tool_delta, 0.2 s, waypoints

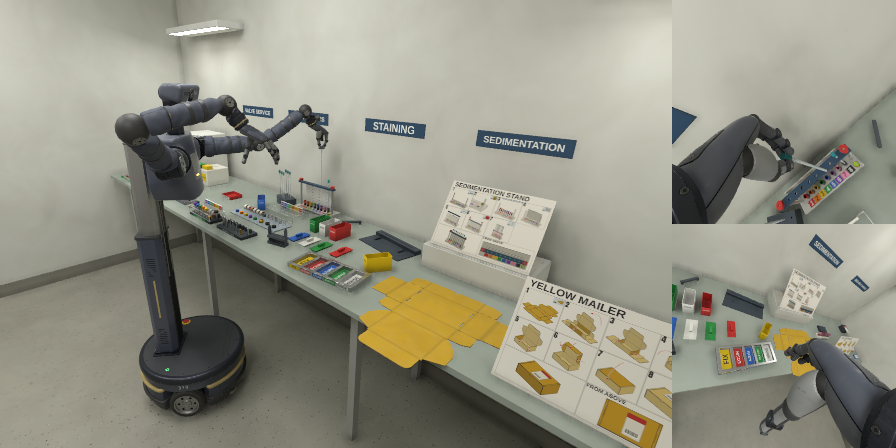R -276 281 1374, 0 100 0, 99 0 14, 96, tips 15 -12 123, 21 106 124, 4 106 125, -13 107 122, -28 104 102. L -76 352 2160, -2 100 0, -81 -2 -59, 5, tips 13 -38 125, 23 -55 126, 6 -59 126, -10 -41 61, -21 -40 55. Base. Camera 777, 1 36 93, 100 -2 0

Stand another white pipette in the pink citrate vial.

R500500500500500500500t500500500 L522487513501500500495t500496498i500502499m500502500r500500501l501500500 B500500500
